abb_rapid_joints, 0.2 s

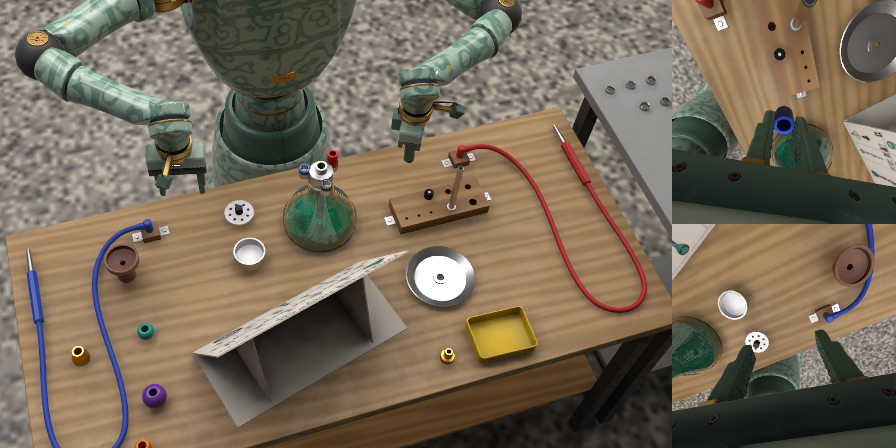R joints 112 61 -103 111 127 -104 95, 464 -301 254, 1 0 -100, -22 -98 0, 68. L joints 88 43 -80 108 121 -117 -18, 478 191 213, 1 1 -100, 86 -51 0, 21. Torso joints 289. Base. Camera 1534 -367 1719, -51 19 -84, 31 95 3
T_ROB_R: MoveAbsJ [111.8,60.7,-102.8,110.9,127.2,-103.9,94.6], vmax, fine, tool0;
T_ROB_R: g_MoveTo 67.5;
T_ROB_L: MoveAbsJ [87.6,42.9,-79.9,107.5,120.7,-116.7,-17.9], vmax, fine, tool0;
T_ROB_L: g_MoveTo 21.0;
Set_torso [289.3];
Set_base [0.0,0.0,0.0];

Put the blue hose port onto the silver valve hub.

T_ROB_R: MoveAbsJ [111.8,60.7,-102.8,110.9,127.2,-103.9,94.5], vmax, fine, tool0;
T_ROB_L: MoveAbsJ [98.2,36.7,-85.2,106.4,128.9,-116.4,7.3], vmax, fine, tool0;
T_ROB_L: g_MoveTo 15.2;
